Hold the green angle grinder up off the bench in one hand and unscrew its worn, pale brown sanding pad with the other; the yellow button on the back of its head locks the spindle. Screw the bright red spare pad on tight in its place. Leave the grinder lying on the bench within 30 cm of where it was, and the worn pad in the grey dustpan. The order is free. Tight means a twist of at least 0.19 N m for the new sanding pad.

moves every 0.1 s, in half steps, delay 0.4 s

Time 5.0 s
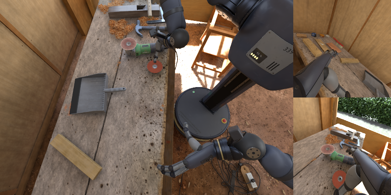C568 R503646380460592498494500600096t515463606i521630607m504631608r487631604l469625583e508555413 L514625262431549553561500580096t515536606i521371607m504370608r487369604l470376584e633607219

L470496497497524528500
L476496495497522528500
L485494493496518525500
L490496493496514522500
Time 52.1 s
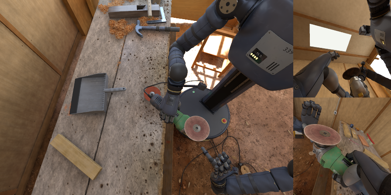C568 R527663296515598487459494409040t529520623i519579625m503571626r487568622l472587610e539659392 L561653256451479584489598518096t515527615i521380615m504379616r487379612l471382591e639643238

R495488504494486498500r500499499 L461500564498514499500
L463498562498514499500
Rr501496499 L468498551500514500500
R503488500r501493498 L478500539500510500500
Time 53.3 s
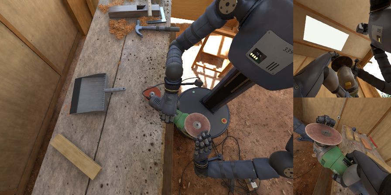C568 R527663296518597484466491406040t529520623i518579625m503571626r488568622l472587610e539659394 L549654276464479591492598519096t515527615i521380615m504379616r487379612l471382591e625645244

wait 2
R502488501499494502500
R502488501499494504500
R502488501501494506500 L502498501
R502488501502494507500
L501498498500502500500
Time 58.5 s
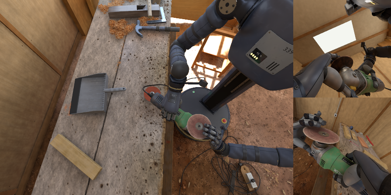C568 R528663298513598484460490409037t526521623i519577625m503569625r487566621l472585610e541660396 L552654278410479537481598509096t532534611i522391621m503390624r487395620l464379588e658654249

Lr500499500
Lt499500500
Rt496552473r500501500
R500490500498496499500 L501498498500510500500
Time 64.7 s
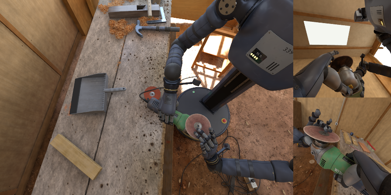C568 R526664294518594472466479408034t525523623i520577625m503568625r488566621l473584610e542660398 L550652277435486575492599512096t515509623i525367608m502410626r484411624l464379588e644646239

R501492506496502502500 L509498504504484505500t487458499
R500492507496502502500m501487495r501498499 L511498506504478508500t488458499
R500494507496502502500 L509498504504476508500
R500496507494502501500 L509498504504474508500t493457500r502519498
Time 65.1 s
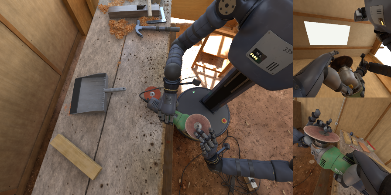C568 R526664294518594472466479409034t525523623i520577625m503568625r487566621l473584610e543660399 L549652277434486574492599512096t514509623i525367608m502410626r484411624l464379588e644646240

R500496507494502501500t500550474r500497499l499499500 L512498504504474508500t496457500
L510496503504480508500t499457501m501519498
L507494500504490508500t502458501
Rr500499500l500498500 Lt504458501
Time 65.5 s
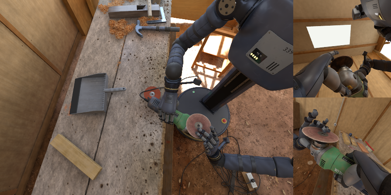C568 R526664294516594469464476410034t524523623i520577625m503568625r488565620l473584610e545661401 L550653278424483562487598512096t509510623i525367608m502410626r484411624l464379588e649649243

Lt505458502
Lt488463500r502520498
R496494505497502500500t501549474r500501501l500497500 Lt494503499m499490501r499493501
Lt499520491m499478498r499486499
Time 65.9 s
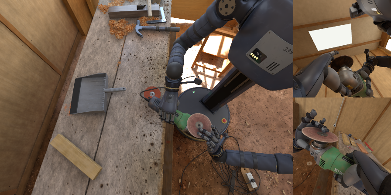C568 R527664294515594468465475410033t524523623i520577625m503567624r488564620l472584610e545661401 L551653278419481556485598511096t511510623i525367608m501411627r484411624l464379588e652651244

R496494505 L506496499t510524488m500475497r500480497
Rr500502500l500498500 Lt519520488m500477495r501478494
Lt509507496m501494499r502487497
Lt500495504m502503501r503497499
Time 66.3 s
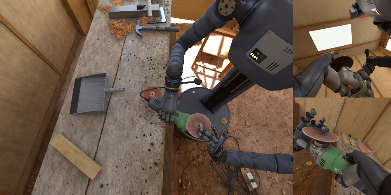C568 R526665294514593468464474410033t525524622i520576625m504567624r488565621l473581609e546661401 L551653278420480556483598512096t508517621i525367608m501403627r483405625l464379588e652651244

Rr500496499l500498500 Lt495490507m503507501r503504501
Rr500494498 Lt497491506
Lt499494503r501502500
Rr500503501l500498500
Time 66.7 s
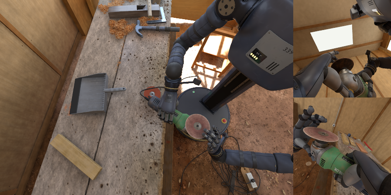C568 R526665295515593467463474411033t525524622i520576625m503566624r488567621l473579609e546661402 L551653278419478555483598513096t521533613i525367608m501385624r485386620l464379588e652651245

Lt499499500
Lt499498500
Rr500499500l500498500 Lt500499500
R502488501498498499500 L500498500501506498500
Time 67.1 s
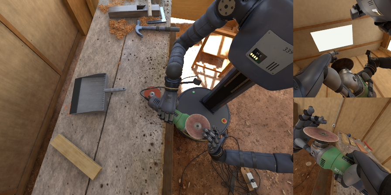C568 R526665295515593467463474411033t525524622i520576625m503566624r488563620l473578609e546661402 L551653278419478555483598513096t518524618i525367608m504390625r487390621l464379588e652651245

R500488500498496499500 L497498498502518497500
R498488499498494499500t501550474r500502500l500499500 L494500495502532497500
R498490499497492498500 L490500493505542494500
R497490498497492498500 L489500491506548492500
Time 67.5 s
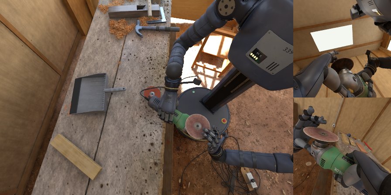C568 R526665295515593467463474411033t525524622i520576625m503566624r488565621l473576609e546661402 L551653278420479556483598513096t518523618i525367608m504390625r487390621l464379588e651651245

R497488498497492498500r500496499l500499500 L489500494506552492500
R498488499497492498500t500549474m501490496r500494498l500497500 L489500494505550494500
R498488499497492498500 L489500494505544494500
R498488499497494498500t499549474r500503501l500497500 L491500498504536495500
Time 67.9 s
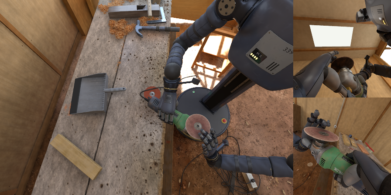C568 R525665294517593466467473410032t526524622i520576625m503566624r488567621l473575609e544661402 L550653277439479576492598521096t518523618i525367608m504390625r487390621l464379588e641648242

Rt498549474r500506502l500497500 L494498501502528497500
R502490501497496500500 L497498500502516497500
Rr500499500l500497500 L500498500501506498500
R502488501500496500500r500495498l500497500
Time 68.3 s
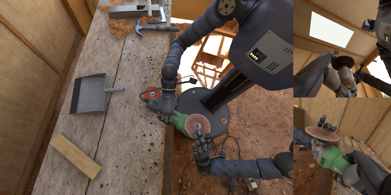C568 R525665293520592465470472409032t528524622i520576625m504566624r488562620l473572609e543660402 L548653276466478592504597525096t518523618i525367608m504390625r487390621l464379588e627646244

hold
Rr500501500l500500499
R500490503r500502501l500502500 L502498501498500499500
L500496497499504494500
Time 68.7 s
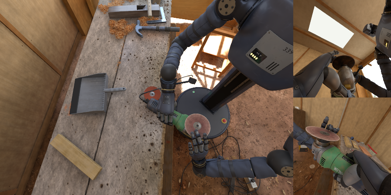C568 R525665293521591465471471409032t528524622i520576625m504566624r488565621l473569609e543660402 L548653276473477594508596525096t518523618i525367608m504390625r487390621l464379588e623645245

Rt497549474r500499500l500499500 L499494494500506493500
hold
Rr500501500l500497500
Rr500502501l500500501
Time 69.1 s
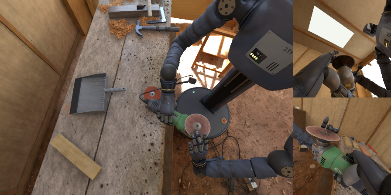C568 R525665293521591465471472409032t528524622i519576625m504566624r488565621l472570609e543660402 L548653276474478594510596525096t518523618i525367608m504390625r487390621l464379588e623645245

hold
Rr500499500l500502500 Lt500503499m500510500r501509501
Rr500500499 Lt499493503m500524501r500517503
Rr500501500 Lt499480506m500526501r500526503
Rr500501500l500499500 Lt498472507m500522500r500521501
Rt496549474m501489495r500496499l500498500 Lt497468506m500499500r501498498
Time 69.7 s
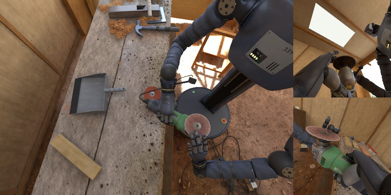C568 R525665293521591465471472409032t528524622i519576625m504566624r488566622l472569610e543660402 L547652276475479594512596525096t518523618i525367608m504390625r487390621l464379588e623645244

Lt495467505m501513499r501510498
Rr500498500l500500499 Lt497469505m501523498r501525499
Rr500504501l500501500 Lt496476503m501529497r501530499
Lt494473503m501526497r501527500
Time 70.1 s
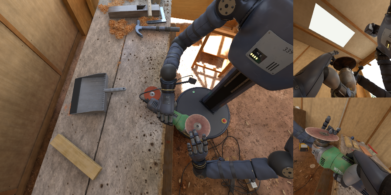C568 R525665293521592465471472409032t527524622i519576625m504566624r488566621l472569609e543660402 L547652276475478594512596525096t517514621i525367608m503410626r487407624l464379588e623645244

Lt491468503m501521497r501522499
Rr500498499l500498500 Lt488465504m501519498r501520499
Rr500494499 Lt487464503
Lt486464503
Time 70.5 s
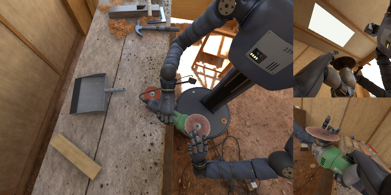C568 R525665293521592466471473408032t527524622i519576625m504566624r488565621l472569609e543660402 L547652275475479594511596525096t517514622i525367608m503411627r487408623l464379588e623644244

Rr500500501l500501500 Lt487464503r501520499
R503486502498498499500r500506501l500502500 L502502504500494497500
R505486504498500499500 L505502504498484499500t492465503r501520499
R506486505498502499500l500499500 L509500504498474499500t495466504
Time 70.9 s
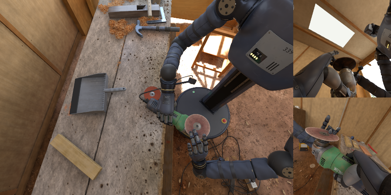C568 R525665293520592465470472409032t527524622i519576625m504566624r488563620l472568609e543660402 L548652275475478594511596525096t513514622i525367608m503411627r486408623l464379588e623645244

R506486505499504502500r500496499l501497500 L511500506500464500500t498466504r501520499e558506487
R505486506499504502500r500493498 L511498506500458500500t500467504m501519497
R504488508498506499500 L511498506500456500500t502468505r501519499
R502490507496506499500r500503501l500499500 L511498506503458500500t504468505m501518497
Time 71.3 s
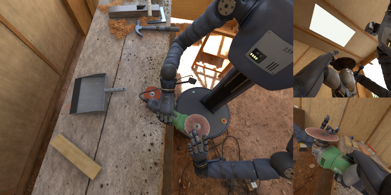C568 R525665293520592465469472409032t526524622i519576625m504566624r488567621l472570609e543660402 L548652276470479593511596525096t509514621i525367608m503411627r486408623l464379588e626645243

R501490508496506499500r500506502 L511498506504460501500t506468505
R501490508496506499500 L509498504504470501500t507468505r500517499
Rr501500500l499497500 Lt507468505m500517497
Rr500496499 L506498499
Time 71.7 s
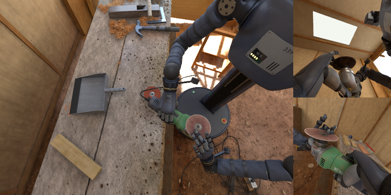C568 R526665294518592465465473410032t526524622i520576625m504565624r488561620l473569609e546661402 L548653276442481579503597525096t510513621i525367608m503412627r485409624l464379588e642647241

hold
R496490502r500499500l500499500 Lt504469505
Rr500504501 Lt497485504i498511509m502516498r503516498
Lt496485503i497514510m502517497r503518498
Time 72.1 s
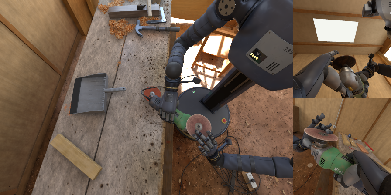C568 R527665295517592466464473411031t526524622i520576625m504565624r488566621l472570609e546661403 L549653277430482569499597525096t513513622i525367608m503412627r485410624l464379588e647648242

Rl501497500 L504498501t495483504i498523513m501517498
Rr500497499 Lt496480505i499524511m501514498r501515499
Rr500495498 Lt498480505i500525508
L504500501503498500500t501480506i500525506m501512498r501513499
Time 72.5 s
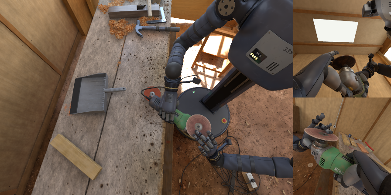C568 R527665295518592466464474410031t526524622i520576625m504565624r488565621l472570609e546661402 L549653276430482570499597524096t512514622i524369610m503412627r485410624l464379588e647648242

Rr500501500 Lt504478507i499526504m500510498r501511498
Lt505477507i499527502r501509498
Lt505476508i499522502m500510498r501510498
Rr500498500 Lt505475508i499515501m500511498r501511498
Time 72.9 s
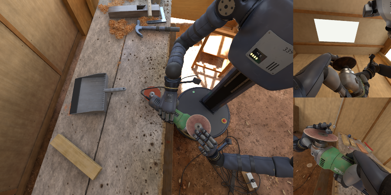C568 R526665295516592465464473411031t525524622i520575625m504565624r488564620l473570609e547661403 L549652276430481569499597526096t508521619i522400626m504417628r486414624l464379588e647648242

Lt505475508i499512501m500512497r501512498
Li499510501
Rr500504501 Lt505473509
R499486502495504496500 L505502504504494501500i499511501
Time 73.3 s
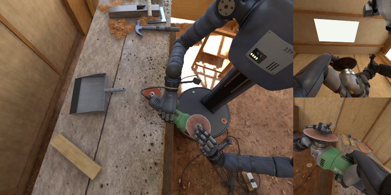C568 R527665295516592465464473411031t525524622i520575625m504564624r488565621l473570609e547661403 L549652276430481569499597525093t510523618i523412628m504418627r487416623l464379588e648648242

R500484503495506496500 L508502506504486501500t505472509r500510498
R502484504494510498500r500498499l500497500 L511502511504476498500
R504484505492512497500r500494498 L513500513505468496500t504470510m500511498r500510498
R504486505492512497500 L515500514507466498500i500510501r500510498
